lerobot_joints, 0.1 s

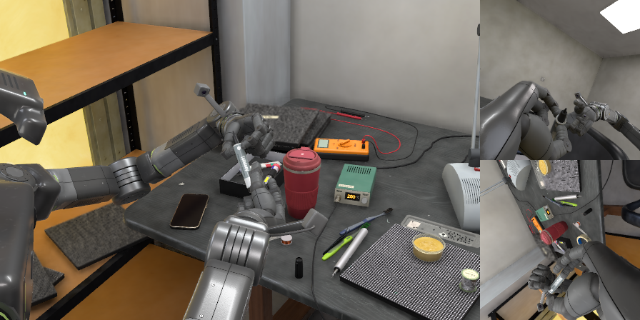R joints 125 54 -97 117 -62 18 -32, 513 -14 1103, 17 92 35, 42 25 -87, 33, tips 15 23 124, 24 71 126, 6 71 125, -10 40 66, -22 39 60. L joints 70 40 -30 90 143 -59 0, 504 107 1093, -47 -86 -18, -69 49 -54, 5, tips 18 -33 106, 19 -60 108, 6 -45 63, -10 -42 56, -22 -41 51. Torso joints 152. Camera 304 -763 1546, 20 86 -46, 97 -25 -4
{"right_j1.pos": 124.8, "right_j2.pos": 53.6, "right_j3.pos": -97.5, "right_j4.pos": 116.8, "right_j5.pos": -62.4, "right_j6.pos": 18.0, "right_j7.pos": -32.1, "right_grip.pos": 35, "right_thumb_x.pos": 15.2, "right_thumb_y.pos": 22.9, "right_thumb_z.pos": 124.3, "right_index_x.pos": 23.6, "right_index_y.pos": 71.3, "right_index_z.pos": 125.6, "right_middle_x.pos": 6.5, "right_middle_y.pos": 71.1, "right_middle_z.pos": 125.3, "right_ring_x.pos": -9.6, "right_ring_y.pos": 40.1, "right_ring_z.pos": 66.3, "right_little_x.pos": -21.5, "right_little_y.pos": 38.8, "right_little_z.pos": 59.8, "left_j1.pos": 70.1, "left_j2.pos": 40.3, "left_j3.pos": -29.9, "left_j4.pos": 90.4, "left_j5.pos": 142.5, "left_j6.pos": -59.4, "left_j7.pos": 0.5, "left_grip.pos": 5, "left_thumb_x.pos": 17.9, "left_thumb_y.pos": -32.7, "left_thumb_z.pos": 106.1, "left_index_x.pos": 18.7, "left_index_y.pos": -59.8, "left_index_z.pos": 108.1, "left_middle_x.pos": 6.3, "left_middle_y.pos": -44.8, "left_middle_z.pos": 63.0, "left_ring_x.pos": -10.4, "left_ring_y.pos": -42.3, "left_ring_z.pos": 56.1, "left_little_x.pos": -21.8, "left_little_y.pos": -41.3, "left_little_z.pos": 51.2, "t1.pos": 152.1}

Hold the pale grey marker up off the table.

{"right_j1.pos": 124.4, "right_j2.pos": 53.6, "right_j3.pos": -97.5, "right_j4.pos": 116.8, "right_j5.pos": -62.4, "right_j6.pos": 17.9, "right_j7.pos": -32.3, "right_grip.pos": 35, "right_thumb_x.pos": 15.2, "right_thumb_y.pos": 22.8, "right_thumb_z.pos": 124.3, "right_index_x.pos": 23.7, "right_index_y.pos": 71.6, "right_index_z.pos": 125.5, "right_middle_x.pos": 6.0, "right_middle_y.pos": 71.3, "right_middle_z.pos": 125.3, "right_ring_x.pos": -10.1, "right_ring_y.pos": 40.1, "right_ring_z.pos": 66.4, "right_little_x.pos": -21.3, "right_little_y.pos": 39.2, "right_little_z.pos": 59.8, "left_j1.pos": 68.4, "left_j2.pos": 35.5, "left_j3.pos": -27.2, "left_j4.pos": 90.8, "left_j5.pos": 142.8, "left_j6.pos": -54.7, "left_j7.pos": 6.6, "left_grip.pos": 0, "left_thumb_x.pos": 18.9, "left_thumb_y.pos": -41.2, "left_thumb_z.pos": 101.9, "left_index_x.pos": 20.3, "left_index_y.pos": -49.6, "left_index_z.pos": 102.7, "left_middle_x.pos": 6.3, "left_middle_y.pos": -44.8, "left_middle_z.pos": 62.9, "left_ring_x.pos": -10.1, "left_ring_y.pos": -42.2, "left_ring_z.pos": 56.1, "left_little_x.pos": -21.3, "left_little_y.pos": -40.8, "left_little_z.pos": 51.4, "t1.pos": 153.4}
